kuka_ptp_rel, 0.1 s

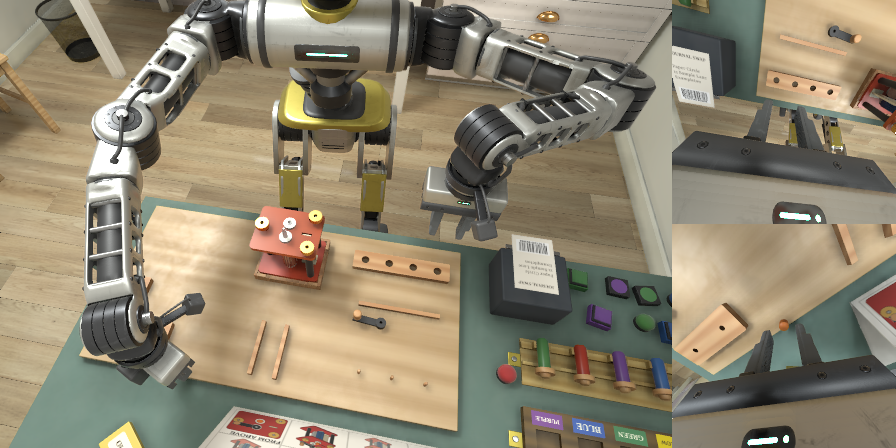R joints 92 16 -107 35 -76 82 -133, 620 -218 59, 0 0 -100, 50 87 0, 32. L joints 99 53 -82 111 101 -102 -128, 402 218 184, 0 0 -100, -13 -99 0, 32. Torso joints 342. Base. Camera 758 60 742, -53 -4 -84, -7 100 0

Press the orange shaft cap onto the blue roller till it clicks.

R: PTP_REL {A1 -0.91, A2 -0.27, A3 -0.02, A4 -0.61, A5 -0.16, A6 -0.73, A7 -0.38}
R: GRIP(24.4)
L: PTP_REL {A1 -0.01, A2 -0.04, A3 -0.01, A4 -0.06, A5 -0.01, A6 -0.01, A7 -0.02}
